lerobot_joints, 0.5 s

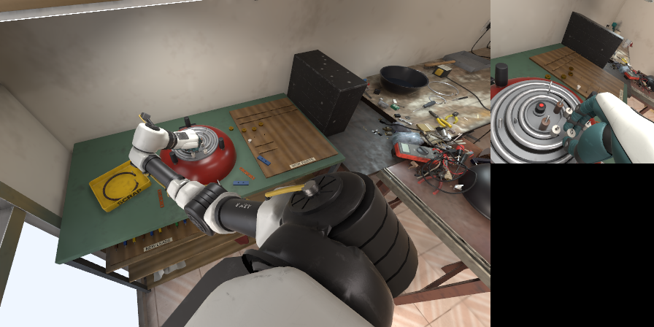R joints 39 0 52 -45 -93 110, 565 -363 133, 19 -17 -97, -30 -95 11, 5, tips 15 38 123, 23 58 125, 6 58 124, -10 43 56, -22 42 51. Torso joints 455. Base. Head -51 51. Camera 40 -63 732, 40 -49 -78, -78 -63 0
{"j1.pos": 38.9, "j2.pos": -0.1, "j3.pos": 52.2, "j4.pos": -45.3, "j5.pos": -92.5, "j6.pos": 110.1, "grip.pos": 6, "thumb_x.pos": 15.0, "thumb_y.pos": 37.8, "thumb_z.pos": 123.4, "index_x.pos": 23.1, "index_y.pos": 57.8, "index_z.pos": 124.5, "middle_x.pos": 6.0, "middle_y.pos": 58.4, "middle_z.pos": 124.3, "ring_x.pos": -10.5, "ring_y.pos": 42.8, "ring_z.pos": 55.7, "little_x.pos": -22.0, "little_y.pos": 41.8, "little_z.pos": 51.3, "t1.pos": 455.0, "forward.pos": 0.0, "left.pos": 0.0, "turn_left.pos": 0.0, "pan.pos": -51.0, "tilt.pos": 50.9}

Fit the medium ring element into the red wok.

{"j1.pos": 41.5, "j2.pos": 0.9, "j3.pos": 48.1, "j4.pos": -40.9, "j5.pos": -92.8, "j6.pos": 103.5, "grip.pos": 0, "thumb_x.pos": 16.3, "thumb_y.pos": 51.0, "thumb_z.pos": 118.8, "index_x.pos": 21.4, "index_y.pos": 48.9, "index_z.pos": 121.0, "middle_x.pos": 5.7, "middle_y.pos": 51.1, "middle_z.pos": 121.1, "ring_x.pos": -10.7, "ring_y.pos": 43.1, "ring_z.pos": 55.3, "little_x.pos": -21.2, "little_y.pos": 40.9, "little_z.pos": 52.2, "t1.pos": 455.0, "forward.pos": 0.0, "left.pos": -0.2, "turn_left.pos": 0.0, "pan.pos": -51.0, "tilt.pos": 50.9}
